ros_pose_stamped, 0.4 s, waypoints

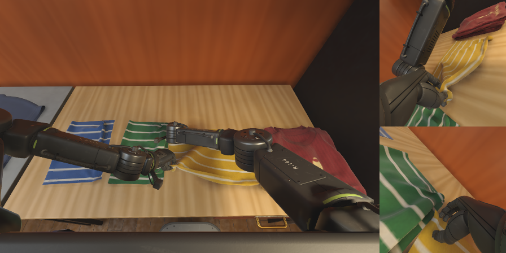R 559 85 796, 5 1 -100, 99 15 5, 29, tips 12 19 105, 18 60 105, 4 60 105, -11 61 102, -24 62 92. L 338 73 918, -11 -9 -99, -82 57 4, 0, tips 15 -44 101, 18 -48 106, 4 -32 102, -11 -39 102, -23 -39 91. Base. Head 0 54. Camera 127 1 1479, 58 0 -81, 0 -100 0
right_pose: {position: {x: 0.5593, y: 0.0850, z: 0.7963}, orientation: {x: 0.652, y: 0.758, z: 0.019, w: 0.018}}
right_gripper: {position: 0.0286}
right_thumb: {thumb_x: 0.0123, thumb_y: 0.0189, thumb_z: 0.1048}
right_index: {index_x: 0.0176, index_y: 0.0603, index_z: 0.1055}
right_middle: {middle_x: 0.0037, middle_y: 0.0599, middle_z: 0.1053}
right_ring: {ring_x: -0.0109, ring_y: 0.0607, ring_z: 0.1025}
right_little: {little_x: -0.0236, little_y: 0.0621, little_z: 0.0919}
left_pose: {position: {x: 0.3382, y: 0.0729, z: 0.9178}, orientation: {x: 0.466, y: -0.882, z: 0.012, w: 0.069}}
left_gripper: {position: 0.0000}
left_thumb: {thumb_x: 0.0146, thumb_y: -0.0438, thumb_z: 0.1005}
left_index: {index_x: 0.0184, index_y: -0.0480, index_z: 0.1059}
left_middle: {middle_x: 0.0042, middle_y: -0.0318, middle_z: 0.1015}
left_ring: {ring_x: -0.0108, ring_y: -0.0385, ring_z: 0.1024}
left_little: {little_x: -0.0229, little_y: -0.0394, little_z: 0.0914}
base: {forward: 0.0000, left: 0.0000, turn_left: 0.000}
head: {pan: -0.001, tilt: 0.950}

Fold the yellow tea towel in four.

right_pose: {position: {x: 0.5593, y: 0.0848, z: 0.7916}, orientation: {x: 0.652, y: 0.758, z: 0.019, w: 0.018}}
right_gripper: {position: 0.0288}
right_thumb: {thumb_x: 0.0125, thumb_y: 0.0191, thumb_z: 0.1049}
right_middle: {middle_x: 0.0037, middle_y: 0.0594, middle_z: 0.1053}
right_ring: {ring_x: -0.0109, ring_y: 0.0608, ring_z: 0.1024}
right_little: {little_x: -0.0236, little_y: 0.0618, little_z: 0.0919}
left_thumb: {thumb_x: 0.0194, thumb_y: -0.0722, thumb_z: 0.0782}
left_index: {index_x: 0.0158, index_y: -0.0222, index_z: 0.0923}
left_middle: {middle_x: 0.0051, middle_y: -0.0272, middle_z: 0.0985}
left_ring: {ring_x: -0.0108, ring_y: -0.0384, ring_z: 0.1024}
left_little: {little_x: -0.0228, little_y: -0.0399, little_z: 0.0914}
base: {forward: 0.0000, left: -0.0002, turn_left: 0.000}
head: {pan: -0.002, tilt: 0.949}
